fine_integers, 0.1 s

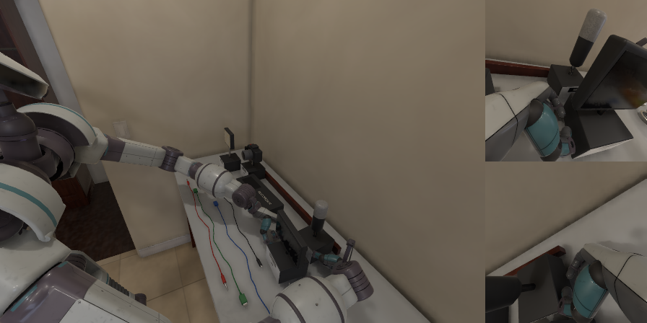R 835 -200 40, -18 87 -46, 76 -18 -63, 9, tips 24 38 132, 26 81 135, 8 54 93. L 706 -92 36, -16 -74 -65, -98 6 18, 12, tips 24 -35 134, 26 -81 135, 8 -54 93. Base. Camera 363 -608 805, 30 81 -51, 94 -35 -1
83525,-19986,4022,-18205,-9822,-3654,927,2387,3787,13208,2625,8072,13528,840,5436,9330,70642,-9242,3570,16774,-16425,5765,1184,2449,-3547,13373,2581,-8119,13505,826,-5424,9283,0,0,0

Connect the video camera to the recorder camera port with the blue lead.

83019,-18118,3910,-18269,-9853,-3657,1223,2452,3536,13348,2622,8086,13535,840,5438,9354,70649,-9475,3480,16716,-16410,5859,1190,2444,-3563,13372,2616,-8056,13481,817,-5430,9258,0,0,0
